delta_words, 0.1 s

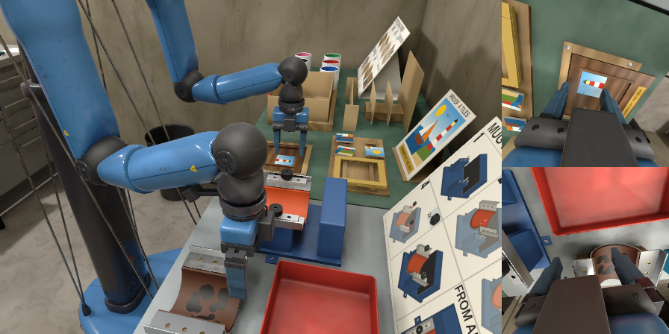R -20 445 404, 0 100 0, -22 0 -98, 94. L 98 472 857, 0 100 0, -98 0 18, 60. Base. Camera 521, -1 52 85, 100 3 0

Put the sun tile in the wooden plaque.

R right 0 L right 50 up 4 away 6 ccw 17
